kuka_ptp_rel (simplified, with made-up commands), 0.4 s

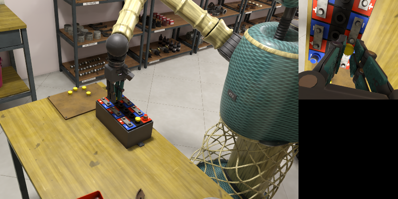R joints 127 36 53 108 -65 -71 130, 708 -135 164, 0 -1 -100, 95 30 0, 18. Torso joints 546. Base. Camera 999 797 835, -36 -74 -57, -92 37 11

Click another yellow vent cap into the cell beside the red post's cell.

PTP_REL {A1 0.03, A2 -4.33, A3 1.18, A4 5.33, A5 -0.35, A6 3.54, A7 8.69}
GRIP(0.0)
